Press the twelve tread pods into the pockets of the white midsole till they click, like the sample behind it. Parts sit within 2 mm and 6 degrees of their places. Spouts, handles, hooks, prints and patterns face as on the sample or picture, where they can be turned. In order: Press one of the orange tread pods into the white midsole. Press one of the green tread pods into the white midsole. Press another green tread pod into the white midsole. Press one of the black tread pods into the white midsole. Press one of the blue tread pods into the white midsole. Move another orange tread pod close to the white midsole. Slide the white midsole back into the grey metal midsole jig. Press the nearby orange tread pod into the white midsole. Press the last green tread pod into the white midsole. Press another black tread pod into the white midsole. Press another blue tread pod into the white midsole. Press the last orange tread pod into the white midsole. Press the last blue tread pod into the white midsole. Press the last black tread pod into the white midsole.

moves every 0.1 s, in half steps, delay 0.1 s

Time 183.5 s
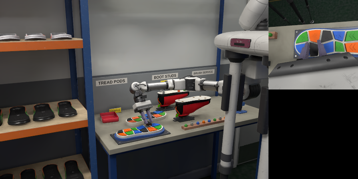C514 R522642596535579449418500443028e591592636

R500514500500496500500
R501518498
R500516500
R500512500
R500510500500500500510
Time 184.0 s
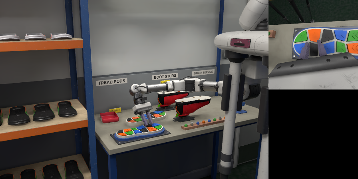C514 R522645596536579450419500442028e590594636

R500506500500500500507
hold
hold
hold
hold
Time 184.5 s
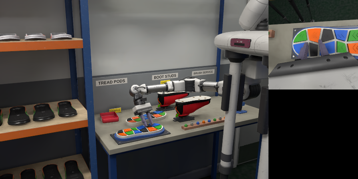C514 R522646596536579450419500442035e590594635

hold
R500496504
R499490506
R495488513
R493492517
R495496513
hold
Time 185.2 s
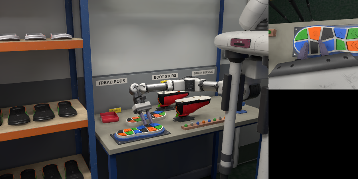C514 R521644598536579450419500442035e590593635

hold
R500500500500500500477
hold
hold
hold
hold
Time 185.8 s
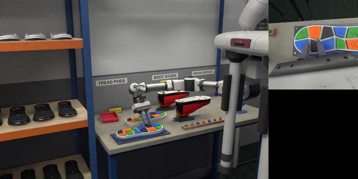C514 R521644599536579450419500442018e589593635

hold
hold
R500506500
R500512500
R500516500
R500516500
